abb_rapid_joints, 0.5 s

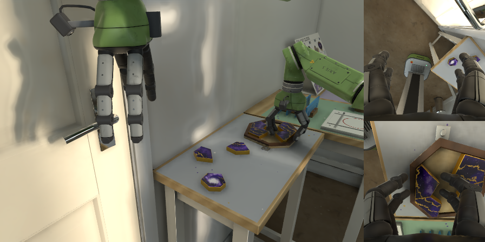R joints 45 -7 28 85 130 134 106, 352 -464 32, 0 0 -100, 94 -35 0, 60, tips 19 -38 146, 18 38 147, -18 39 146, -18 -38 146. L joints -14 44 49 17 124 143 -118, 646 51 292, 0 0 -100, 24 -97 0, 126, tips 18 74 147, 18 -74 147, -18 -74 147, -18 74 147. Torso joints 761. Base. Camera 481 375 432, 25 -88 -41, -97 -26 -2
T_ROB_R: MoveAbsJ [44.5,-6.6,27.6,84.8,130.2,134.2,106.4], vmax, fine, tool0;
T_ROB_R: g_MoveTo 59.7;
T_ROB_R: Set_thumb [18.7,-37.8,146.4];
T_ROB_R: Set_index [18.4,37.9,146.9];
T_ROB_R: Set_middle [-18.4,38.5,146.2];
T_ROB_R: Set_ring [-18.4,-37.6,146.2];
T_ROB_L: MoveAbsJ [-14.3,44.5,49.1,16.7,124.3,142.7,-117.6], vmax, fine, tool0;
T_ROB_L: g_MoveTo 126.1;
T_ROB_L: Set_thumb [18.4,74.0,146.6];
T_ROB_L: Set_index [18.4,-74.1,146.5];
T_ROB_L: Set_middle [-18.4,-74.1,146.5];
T_ROB_L: Set_ring [-18.4,74.1,146.5];
Set_torso [761.1];
Set_base [0.0,0.0,0.0];

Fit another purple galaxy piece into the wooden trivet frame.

T_ROB_R: MoveAbsJ [42.8,-7.1,30.9,84.8,126.6,139.3,103.0], vmax, fine, tool0;
T_ROB_R: g_MoveTo 60.0;
T_ROB_R: Set_thumb [18.7,-37.8,146.3];
T_ROB_R: Set_index [18.4,38.2,147.0];
T_ROB_R: Set_middle [-18.4,38.2,146.2];
T_ROB_R: Set_ring [-18.4,-38.5,146.1];
T_ROB_L: MoveAbsJ [-14.3,44.5,49.0,16.7,124.3,142.7,-117.6], vmax, fine, tool0;
